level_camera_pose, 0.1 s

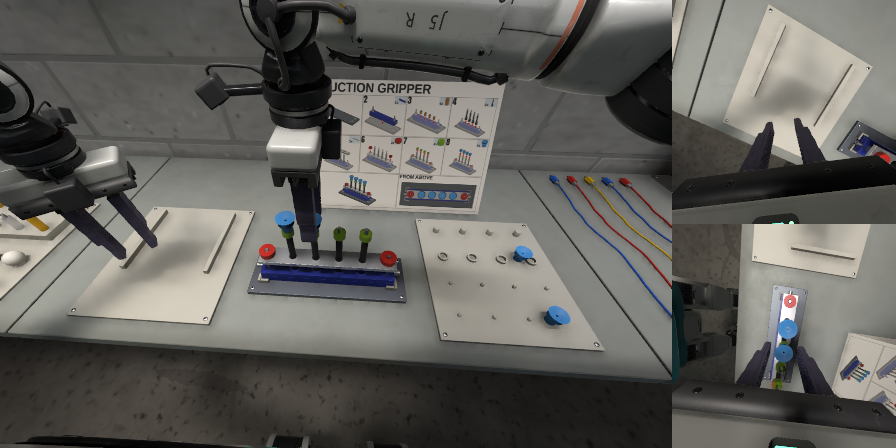R -39 284 269, 0 100 0, 6 0 100, 48. L -357 346 268, 0 100 0, 85 0 52, 38. Base. Head 3 47. Camera 444, 0 74 68, 100 0 0
R490571317500600500506500600048 L411586317500600500585500552038 B500500500 E500500

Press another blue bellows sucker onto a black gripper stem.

R491568317500600500506500600048
